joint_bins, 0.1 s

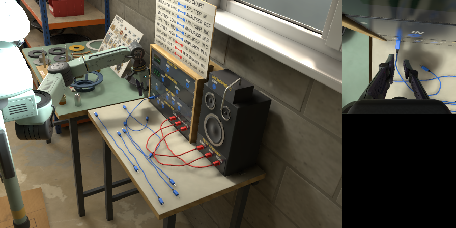R joints -65 93 79 75 -87 -89 -14, 815 286 96, 21 1 -98, 6 -100 0, 21. Torso joints 620. Base. Camera 69 -1115 954, 47 71 -52, 86 -51 7

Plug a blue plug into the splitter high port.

127 129 129 136 129 127 107 45 129 128 128 128
